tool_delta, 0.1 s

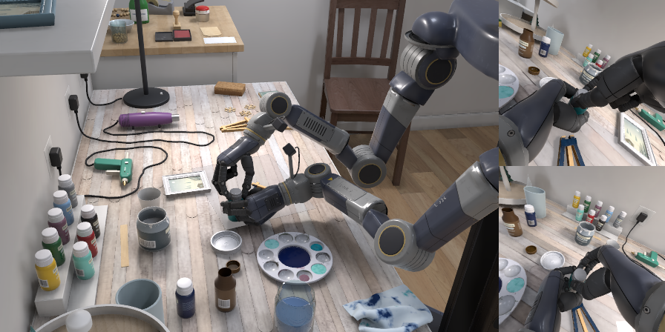R -22 693 993, 5 93 -36, -95 -7 -30, 22, tips 21 28 124, 22 66 125, 3 64 123, -10 41 58, -21 41 53. L -42 734 1000, -83 41 36, 43 8 90, 1, tips 16 -37 122, 23 -54 123, 8 -51 123, -10 -44 55, -22 -42 50. Camera 768, 1 53 85, 100 -2 0

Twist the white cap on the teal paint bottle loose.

R499499501504501489485t498545476i498477491m502482493r500500499l500500499 L501499500500501500499t498465480i497514494m497510493r500501500l500500500
